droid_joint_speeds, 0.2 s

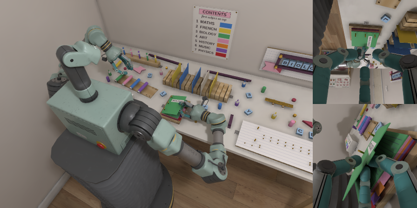R joints 2 47 -15 98 -73 71 -110, 407 -197 66, 22 96 -16, 1 -17 -99, 11, tips 0 -15 146, 11 7 146, -11 7 146. L joints 66 45 -40 131 -115 109 83, 381 107 272, 6 -57 -82, 82 50 -29, 29, tips 0 23 147, 19 -11 147, -20 -11 147. Torso joints 367. Base. Camera -271 -497 996, 52 37 -77, 46 -88 -10

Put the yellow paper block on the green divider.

[-0.01, 0.06, 0.03, 0.01, 0.01, 0.02, 0.00, 0.92, 0.000, 0.000, 0.000, 0.000, 0.000, 0.000, 0.000, 0.000, 0.000, 0.00, 0.00, 0.00, 0.00, 0.00, 0.00, 0.00, 0.79, 0.000, 0.000, 0.000, 0.000, 0.000, 0.000, 0.000, 0.000, 0.000, 0.000, 0.000, 0.000, 0.00]
